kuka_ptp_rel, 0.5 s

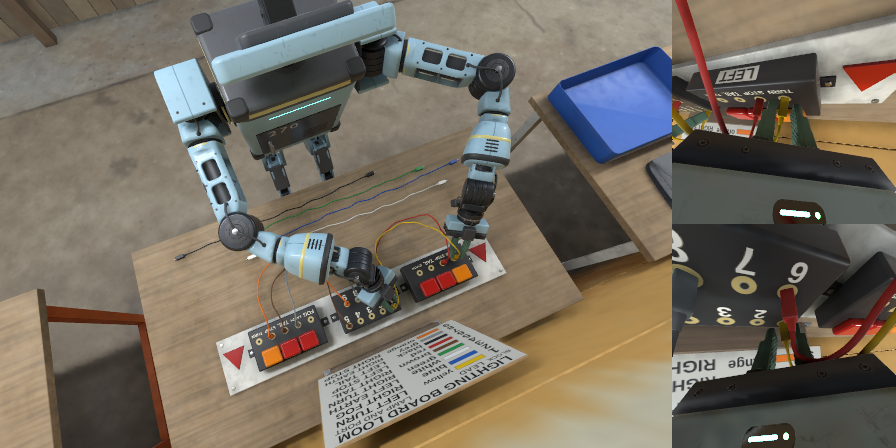R joints 94 6 -82 63 51 -53 34, 682 44 933, 57 31 -76, -49 87 -1, 21. L joints 114 54 -115 91 85 -28 10, 628 293 933, 57 -33 -75, 52 86 1, 20. Torso joints 460. Base. Camera 689 -137 1885, -30 13 -95, 40 91 0

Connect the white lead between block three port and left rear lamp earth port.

R: PTP_REL {A1 0.73, A2 2.33, A3 0.29, A4 5.06, A5 -0.49, A6 -2.39, A7 2.13}
R: GRIP(19.8)
L: PTP_REL {A1 3.00, A2 1.95, A3 -1.76, A4 2.97, A5 -0.07, A6 -0.73, A7 0.87}
L: GRIP(19.8)
